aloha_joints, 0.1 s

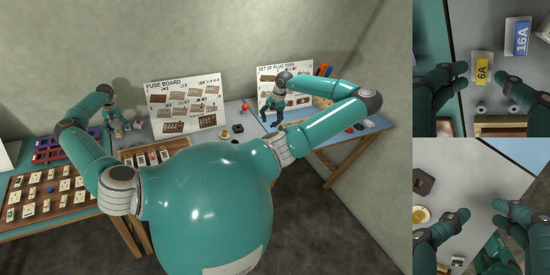R joints 53 116 -51 122 -72 75 -8, 301 -449 172, 0 -1 -100, -85 -53 0, 27, tips 0 -22 145, 12 21 147, -12 21 147. L joints 82 47 -73 58 -91 82 -67, 592 269 53, 1 0 -100, -8 -100 -1, 32, tips 0 25 145, 12 -24 146, -12 -24 147. Torso joints 486. Base. Camera -305 159 856, 63 -29 -72, -35 -93 6
[1.428, 0.825, -1.281, 1.021, -1.589, 1.436, -1.171, 0.25, 0.000, 0.025, 0.145, 0.012, -0.024, 0.146, -0.012, -0.024, 0.147, 0.921, 2.033, -0.891, 2.127, -1.251, 1.315, -0.144, 0.21, 0.000, -0.022, 0.145, 0.012, 0.021, 0.147, -0.012, 0.021, 0.147, 0.486, 0.000, 0.000, 0.000]

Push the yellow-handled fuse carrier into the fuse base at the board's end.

[1.412, 0.815, -1.286, 1.011, -1.598, 1.416, -1.174, 0.25, 0.000, 0.026, 0.145, 0.012, -0.024, 0.146, -0.012, -0.024, 0.146, 0.921, 2.033, -0.891, 2.127, -1.251, 1.315, -0.144, 0.21, 0.000, -0.022, 0.145, 0.012, 0.021, 0.147, -0.012, 0.021, 0.146, 0.486, 0.000, 0.000, 0.000]
